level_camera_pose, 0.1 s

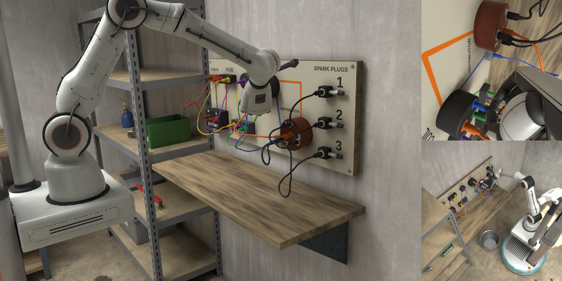R 150 209 1402, -11 -4 99, 6 100 5, 0, tips 26 59 155, 26 76 158, 10 64 89, -14 61 79, -32 60 72. Base. Camera 1315, -2 26 97, 100 7 0
R538552601489496599506600505000t500500500i500500500m500500500r500500500l500500500 B500500500

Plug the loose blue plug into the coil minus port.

R538551601489496599506600504000t502523484i506473481l501500500
